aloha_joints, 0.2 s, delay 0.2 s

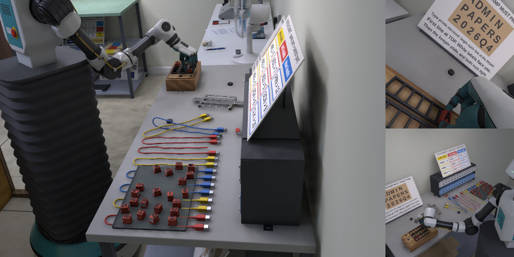R joints 29 -4 82 -33 -86 49, 557 -289 924, 0 -2 -100, 60 -80 2, 9, tips 15 29 124, 15 62 126, 7 45 62, -10 43 56, -22 42 50. Torso joints 403. Base. Camera -645 -1589 1570, 59 65 -48, 71 -70 -7
[0.498, -0.063, 1.423, -0.584, -1.493, 0.857, 0.10, 0.015, 0.029, 0.124, 0.015, 0.062, 0.126, 0.007, 0.045, 0.062, -0.010, 0.043, 0.056, -0.022, 0.042, 0.050, 0.403, 0.000, 0.000, 0.000]

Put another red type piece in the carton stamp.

[0.498, -0.063, 1.423, -0.584, -1.493, 0.857, 0.15, 0.015, 0.026, 0.124, 0.015, 0.066, 0.126, 0.007, 0.044, 0.067, -0.010, 0.041, 0.060, -0.021, 0.039, 0.053, 0.403, 0.000, 0.000, 0.000]
